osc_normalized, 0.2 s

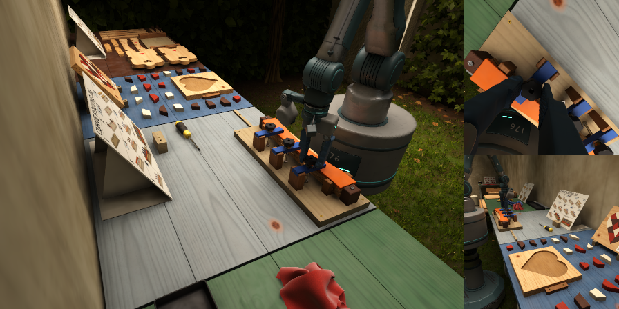R 386 -26 107, 0 0 -100, 11 -99 0, 35. Base. Camera 1054 259 597, -62 -53 -58, -66 75 3

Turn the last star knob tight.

[0.039, 0.004, 0.001, -0.010, 0.008, 0.491, 0.01, 0.000, 0.000, 0.000]
